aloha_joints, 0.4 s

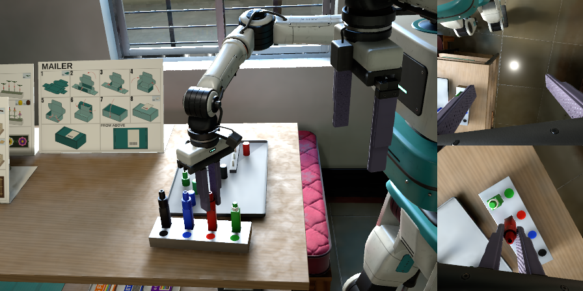R joints 93 22 -105 80 -85 77 -66, 519 -101 892, 0 0 -100, 84 55 0, 21. L joints 153 48 -113 114 -43 99 -119, 310 207 1200, 0 0 -100, 0 100 0, 128. Torso joints 381. Base. Camera 599 831 1591, -10 -86 -51, -99 16 -7
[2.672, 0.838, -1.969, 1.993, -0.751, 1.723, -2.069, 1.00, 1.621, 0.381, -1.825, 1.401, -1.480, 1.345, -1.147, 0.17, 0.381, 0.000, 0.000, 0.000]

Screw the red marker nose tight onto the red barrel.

[2.671, 0.838, -1.969, 1.994, -0.751, 1.723, -2.069, 1.00, 1.622, 0.380, -1.826, 1.400, -1.479, 1.345, -0.956, 0.12, 0.381, 0.000, 0.000, 0.000]
